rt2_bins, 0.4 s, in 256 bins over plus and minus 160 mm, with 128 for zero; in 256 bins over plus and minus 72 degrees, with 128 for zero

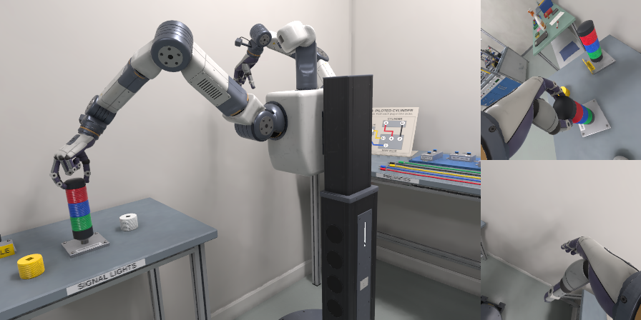R 430 -40 1260, 0 0 -100, 100 0 0, 96, tips 15 -12 123, 21 106 124, 4 106 125, -13 107 122, -28 104 102. L 332 703 1023, 0 0 -100, 9 -100 0, 49, tips 15 -13 124, 23 -76 126, 6 -76 126, -10 -41 57, -22 -41 52. Base. Camera -720 919 1261, 77 -61 -21, -63 -77 -6

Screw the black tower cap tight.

0 128 128 128 128 128 128 0 128 128 128 128 128 128 128 128 128 128 128 128 128 128 128 128 128 128 128 128 58 164 128 128 128 128 128 128 128 128 128 127 127 127 128 128 128 128 128 128
